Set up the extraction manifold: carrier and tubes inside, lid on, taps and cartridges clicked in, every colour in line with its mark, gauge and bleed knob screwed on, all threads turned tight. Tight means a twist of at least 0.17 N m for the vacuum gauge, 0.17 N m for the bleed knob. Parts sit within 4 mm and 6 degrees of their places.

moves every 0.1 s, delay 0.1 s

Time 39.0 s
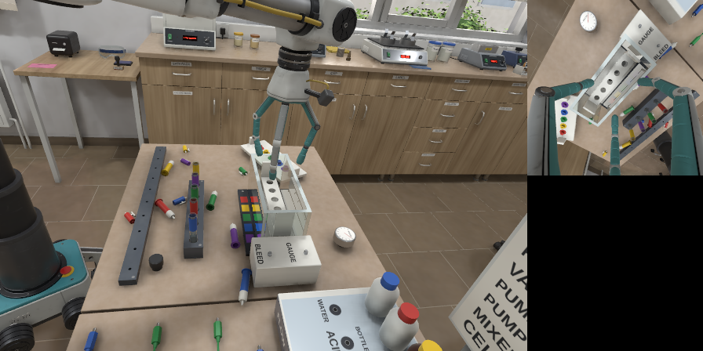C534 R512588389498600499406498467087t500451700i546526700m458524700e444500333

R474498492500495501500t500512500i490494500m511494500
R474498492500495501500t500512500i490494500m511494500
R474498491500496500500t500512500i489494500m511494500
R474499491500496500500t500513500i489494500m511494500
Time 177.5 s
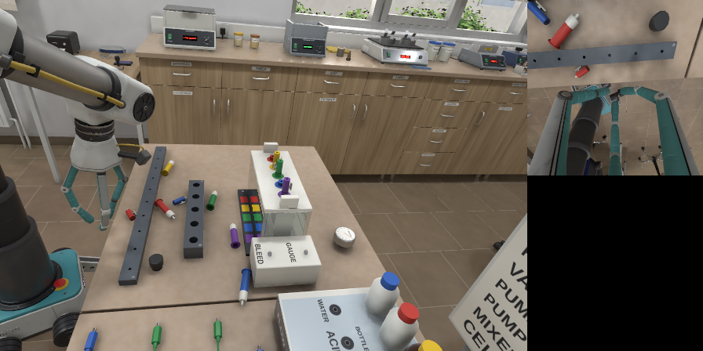C534 R423619355485599500454493412024t500481700i516509699m484509700e414500276

B485466457
B491480473
B496495490
hold
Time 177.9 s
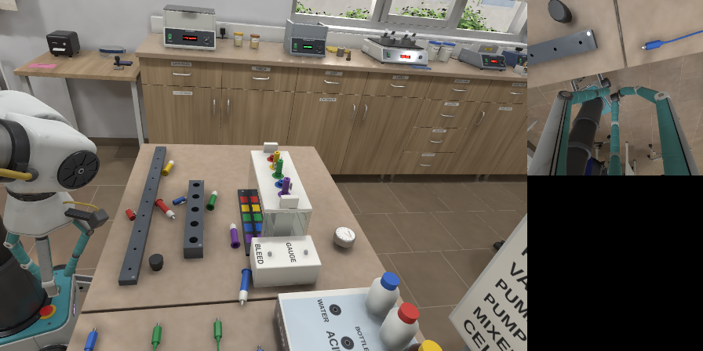C534 R420620328485599503445494417024t500482700i516509699m484509700e406500259

hold
hold
hold
hold
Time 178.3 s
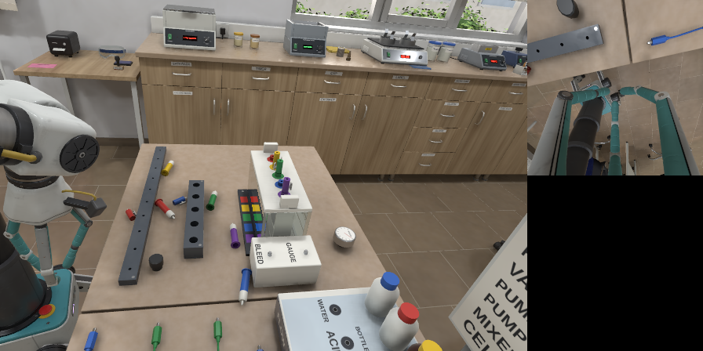C534 R418619333486599501445493417024t500482700i516509699m484509700e405500260

hold
hold
hold
hold
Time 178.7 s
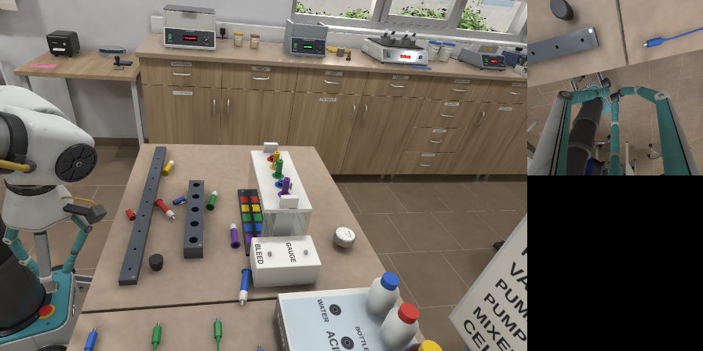C534 R419619331485599502445493417024t500482700i516509699m484509700e405500259

hold
hold
hold
R500499506501508500500t500499500i501501500m499501500
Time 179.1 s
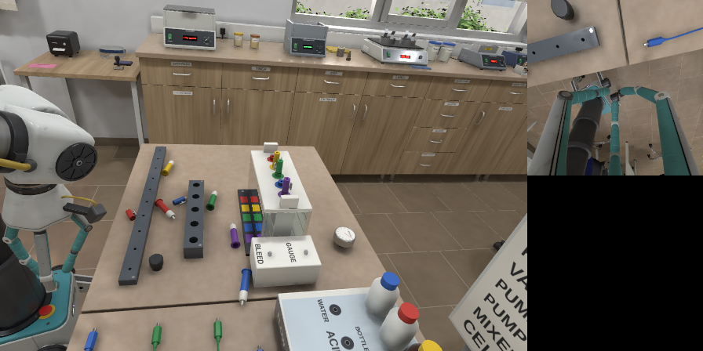C534 R419619331485599502445493417024t500482700i516509699m484509700e405500259

R502498511501516500500
R504498519502528500500
R505497526503537501500
R506498530504544502500
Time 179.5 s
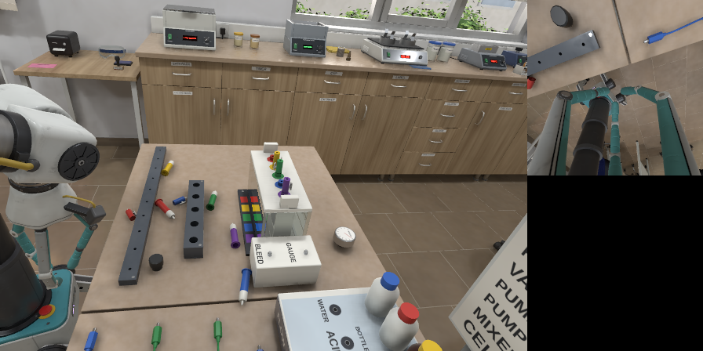C534 R421619335486599506429495430026t500481700i517510699m483510700e406500260

R506498531505546503500
R506497532505547505500
R506497531506547506500
R507498531506546508500
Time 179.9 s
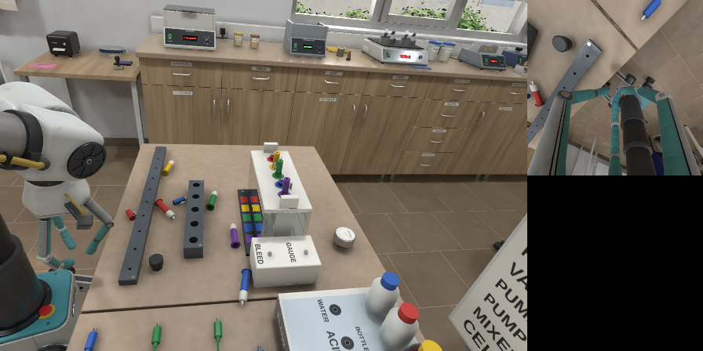C534 R423619346489598518403493475026t500481700i517510699m483510700e408502261

R507498532506546509500e507501505
R507498532506546510500
R507498532507546511500
R506498532507545513500
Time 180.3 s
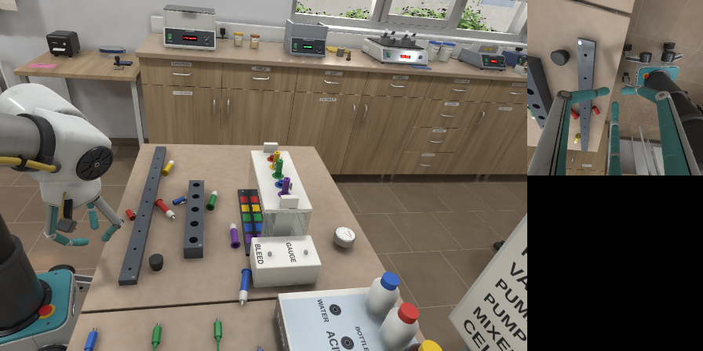C534 R427618358492595530405483527026t500481700i517510699m483510700e411503264

R506498532508544515500
R506498532508544516500
R507498532509544517500
R506498532509543518500
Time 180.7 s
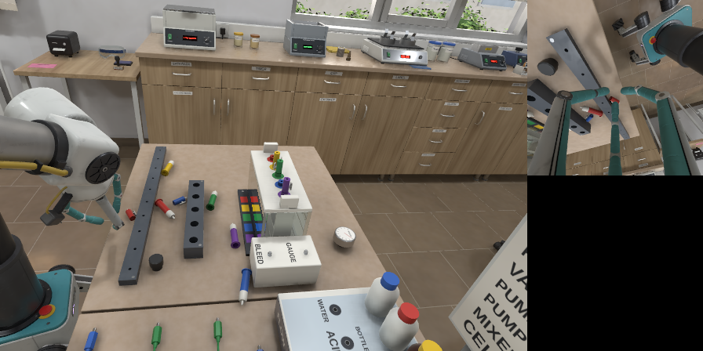C534 R429618367494591541430467563026t500481700i517510699m483510700e413504265

R506498531509541519500e507506507
R506499530509538519500
R505501526508533517500
R502504518506523513500
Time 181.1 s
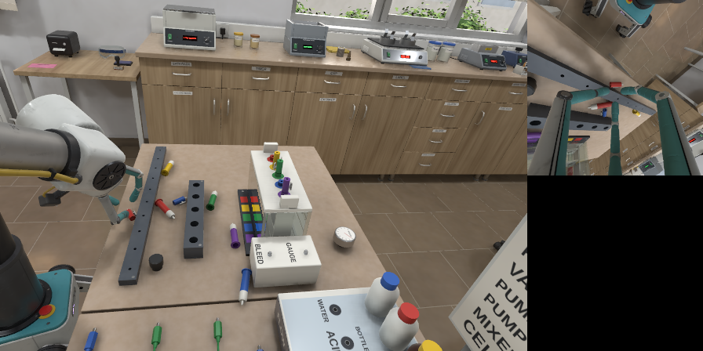C534 R433617379498585553480448583026t500481700i517510699m483510700e417507269

R500505511503513507500
R499505505
hold
hold
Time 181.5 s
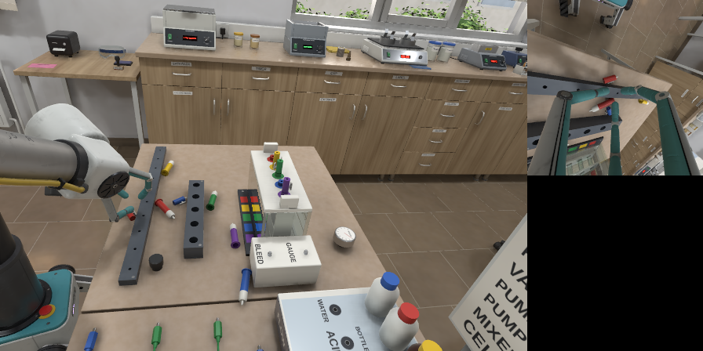C534 R434619383499583556498444583026t500481700i517510699m483510700e418509271

R497500501500500500500
R498499501
hold
hold
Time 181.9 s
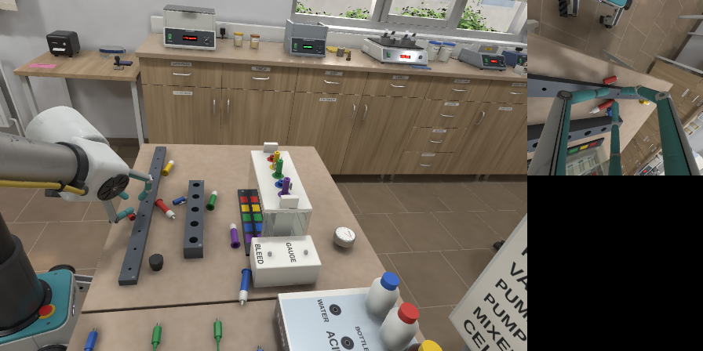C534 R434619383499583556498444583026t500481700i517510699m483510700e418509271

hold
hold
hold
R497498501
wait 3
R498507503
